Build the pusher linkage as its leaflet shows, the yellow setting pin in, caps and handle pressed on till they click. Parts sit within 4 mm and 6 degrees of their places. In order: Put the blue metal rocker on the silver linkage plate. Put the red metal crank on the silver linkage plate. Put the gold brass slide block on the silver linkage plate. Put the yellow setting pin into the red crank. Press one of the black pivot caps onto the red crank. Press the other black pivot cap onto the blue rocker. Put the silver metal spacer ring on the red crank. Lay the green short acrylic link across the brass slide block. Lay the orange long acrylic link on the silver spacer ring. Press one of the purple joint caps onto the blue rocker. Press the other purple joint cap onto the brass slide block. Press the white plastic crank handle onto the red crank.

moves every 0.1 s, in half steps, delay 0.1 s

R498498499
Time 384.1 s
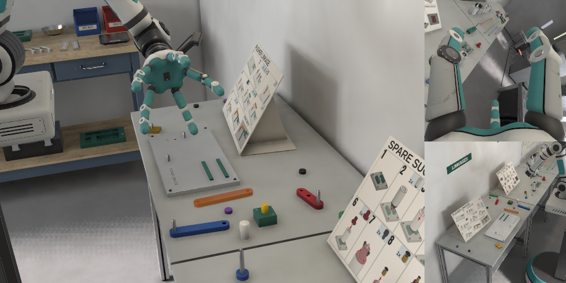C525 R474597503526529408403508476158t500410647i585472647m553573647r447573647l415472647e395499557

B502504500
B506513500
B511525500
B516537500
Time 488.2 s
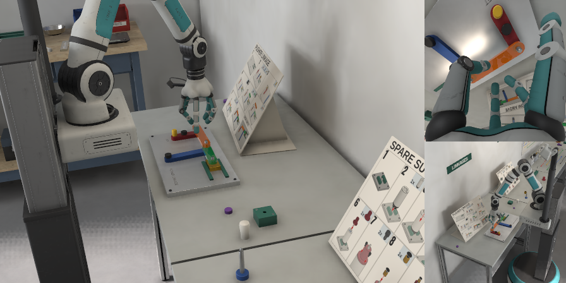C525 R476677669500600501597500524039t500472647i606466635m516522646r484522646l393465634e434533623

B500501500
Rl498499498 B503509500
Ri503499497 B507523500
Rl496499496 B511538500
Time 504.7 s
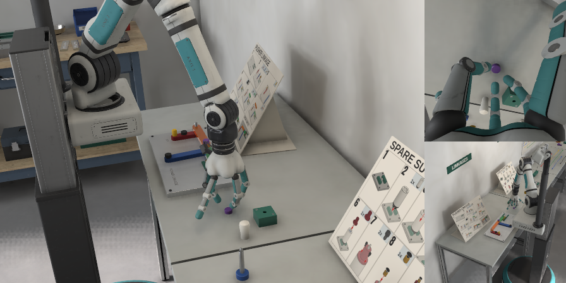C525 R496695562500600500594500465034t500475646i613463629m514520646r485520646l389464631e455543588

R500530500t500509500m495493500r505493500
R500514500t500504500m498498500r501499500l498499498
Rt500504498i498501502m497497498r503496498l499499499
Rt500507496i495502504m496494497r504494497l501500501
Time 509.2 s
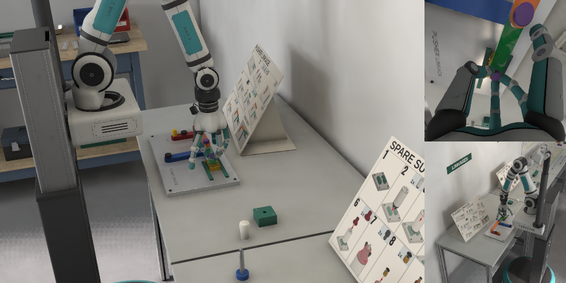C525 R486689624501600499592499461017t500484645i590471645m510513645r491513645l410471645e447533621

R498522499
R500528497
hold
hold
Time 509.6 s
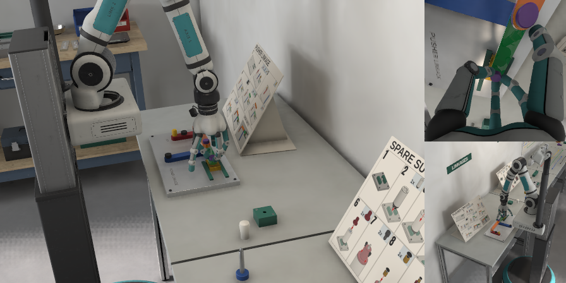C525 R485690624501600500592499461017t500486643i589471645m511514645r490514645l411471645e448533621

R501512498
R501500498
R500492497
R500490497
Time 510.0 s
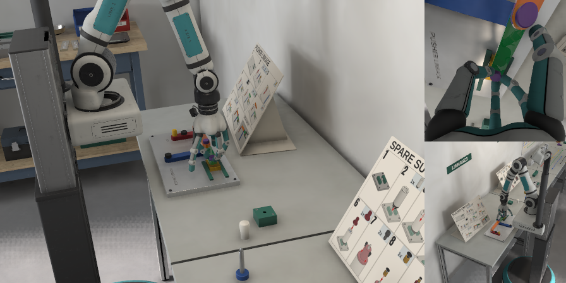C525 R486690624501600500592499461017t500484644i589471645m510513645r491513645l411471645e447533621

R500490497t500516491r508489493
hold
hold
hold
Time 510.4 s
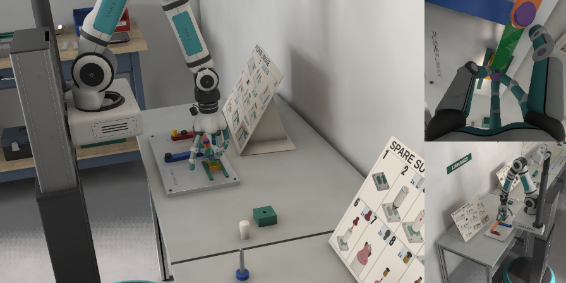C525 R486689623501600499592499461017t500485645i589471645m510514645r490513645l411471645e446532621

R498500499t500508495m496494496r504494496
R498504499t500500499m500499500r500499500
Rt500499500m500501500r500501500
Rm500501500r500501500
Rt500500499m500501500
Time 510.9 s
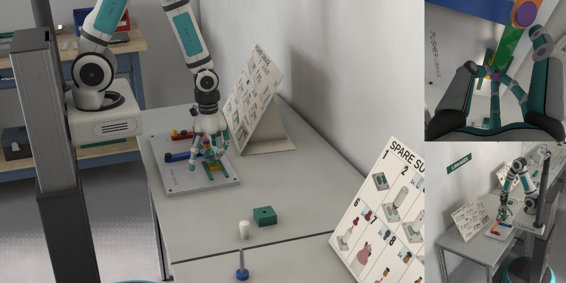C525 R486689623501600499592499461020t500482645i589471645m511515646r489514646l411471645e447532621

Rt500499500i502500499m501501500r499501500l498499499
Rt500496500i503499499m502503500r497504500l497499499
R500492497t500496500
R501472490t500497500i507498497r498503500l493498497
R503458473t500497501i512496493m501502501r499502501l487496492
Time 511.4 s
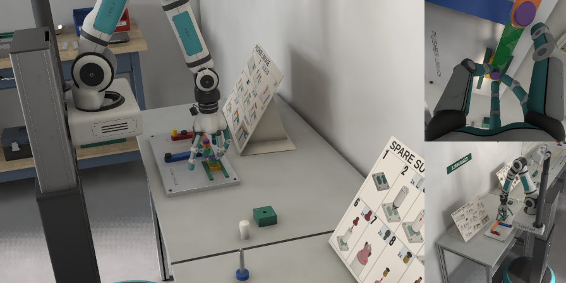C525 R486687623501600499592499461028t500478645i593470643m513518646r487518646l407470643e444531620

R509462441t500495501i515495491m503504501r498504501l485495490
R516476413t500495501i513496491r498504501l486496490
R522488399i510497492m502503500r498503500
R522494397500498500500m501502500l494498495
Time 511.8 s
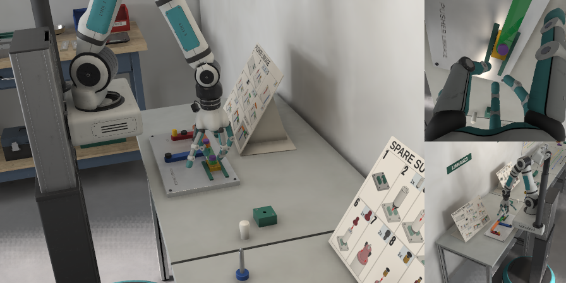C525 R489681607501600500592499462037t500473646i609464633m516521647r485522647l391465632e440529613

R519498397i503499497
R519500397i503499497
R522500397
R522500397497498500500l499500499
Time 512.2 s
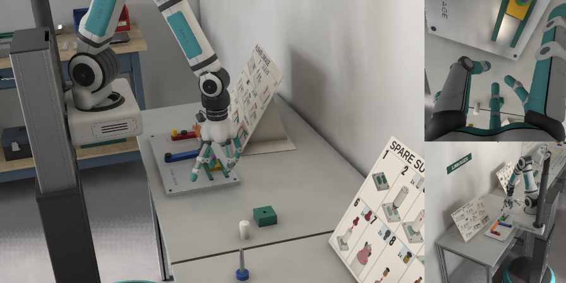C525 R494681585501600501593499462039t500473646i610464632m516522647r484522646l388464630e443532604

R522500397i503499497
R519500397
R519498397
R520498398499498502500
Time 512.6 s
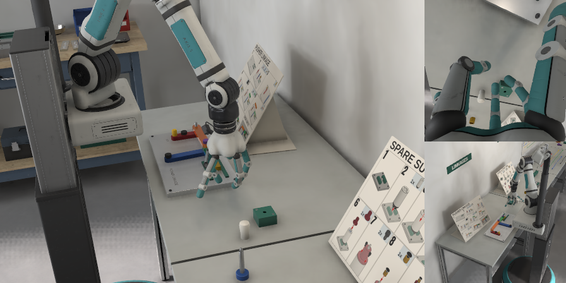C525 R498681563501600500593499463039t500473646i611464631m516522647r484522646l387464629e446536594

R520500398
R519504400
R519506402498500499500
R517510414
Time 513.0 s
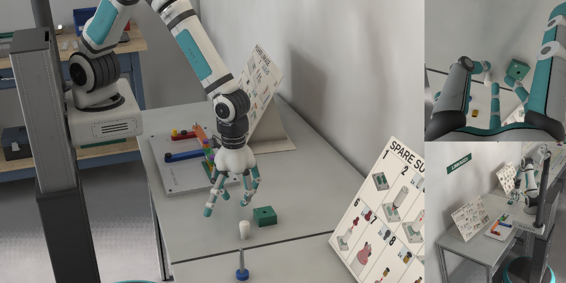C525 R503682541500600500593500464039t500473646i611464631m516522647r484522646l387464629e450543583

R511518435
R506520463
R502510486498498499500
hold
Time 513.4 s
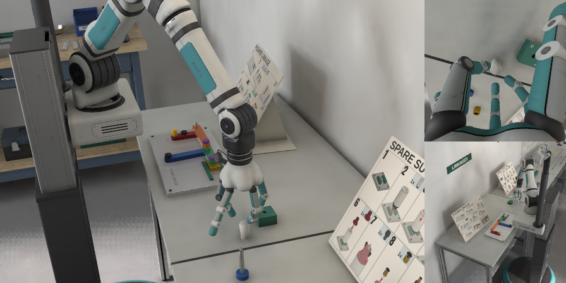C525 R505685532500600500594500465039t500473646i611464631m516522647r484522646l387464629e453548577

R499498502
hold
R499504502
R500518503499500502500
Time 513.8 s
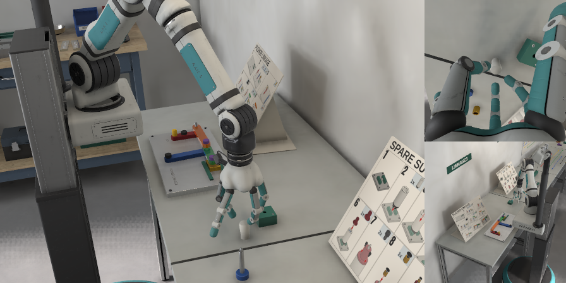C525 R505686532501600500594499465039t500473646i611464631m516522647r484522646l387464629e453548577

R502534504
R500544503
R499544502t500503500m499498500r501498500
R499536502t500506500m496495500r503495500
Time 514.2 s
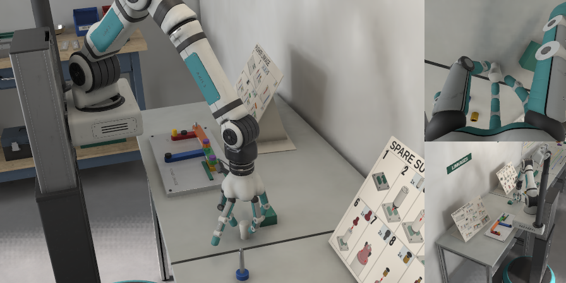C525 R506695532500600500594500465038t500473646i611464631m516522647r484522646l387464629e457553574

R499522502t500509500m495492500r505493500
R499508502500500500500t500510500m493491500r506491500
Rt500506500m496495500r504495500
Rt500505498i501500499m497496498r503496498l501500501
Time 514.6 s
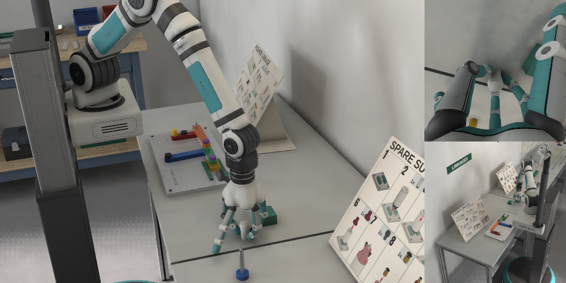C525 R506698532500600500594500465020t500483647i611464631m511515648r489515647l387464629e458555573

Rt500510494i498501502m495492494r505493495l504501504
Rt500515491i495502504m492489492r508489492l506502505
Rt500514492i493502505l506502505
Ri493502505l506502505
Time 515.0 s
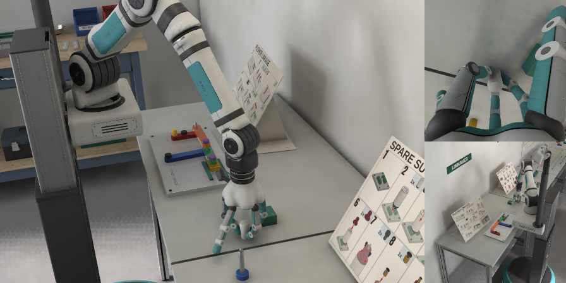C525 R506698532500600500594500465017t500484646i606466635m510513646r490514646l393465634e458555573

Ri494502504l506502505
R497496503i494502504l506502504
Ri494502504l506502504
Ri493502504l507502504
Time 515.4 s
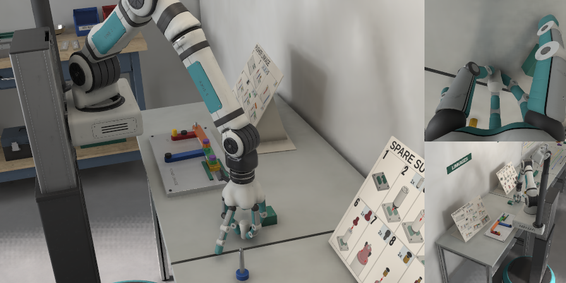C525 R506697532500600500594500465017t500484646i599468640m510513646r490514646l400468639e458555573

Ri493502504l507502504
Ri494502503l507502504
R497496500i495502503l507502503
R497476503
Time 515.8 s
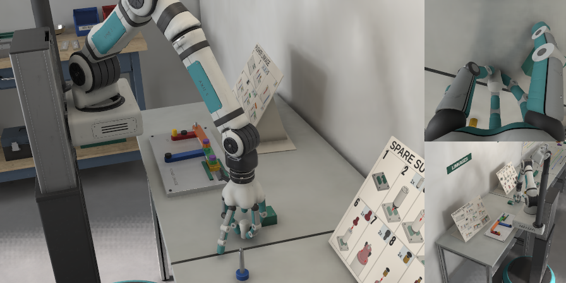C525 R506697532500600500594500465017t500484646i591470644m510513646r490514646l408470644e458555573

R496450505
R494424519
R488410538
R484420563
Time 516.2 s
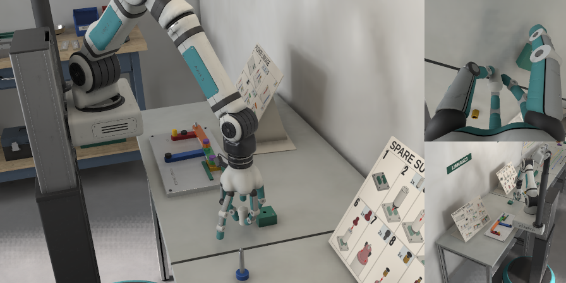C525 R505683536500600499594500465017t500484646i590471645m510513646r490514646l411471644e452545580

R479444588500502500500
R475472604
R474488608
R473498609
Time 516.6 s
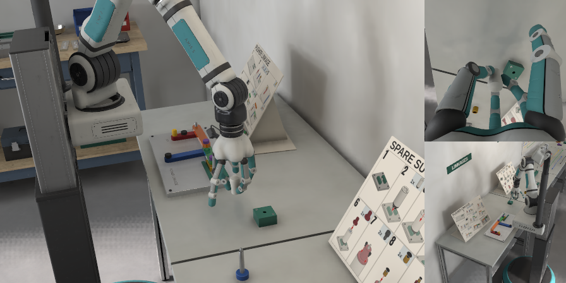C525 R500676557500600499593500464017t500484646i590471645m510513646r490514646l411471644e445535593

R475500611
R475500611
R475498611503502500500
R475498611
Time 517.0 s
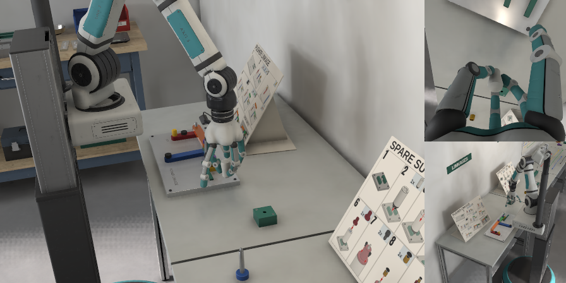C525 R495676581500600499593500464017t500484646i590471645m510513646r490514646l411471644e440530604

R473498609
R473500609
R476500609
R476498609
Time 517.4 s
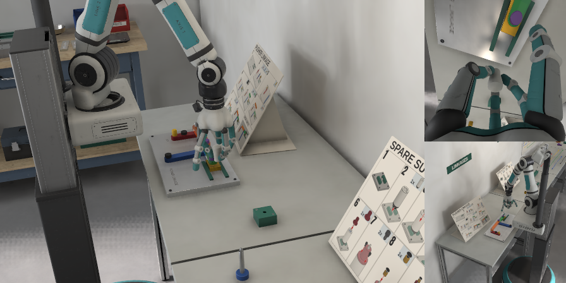C525 R489676604500600499593500463017t500484646i590471645m510513646r490514646l411471644e435528613

R476498609
R475500611503502500500
R475500611
R476498609
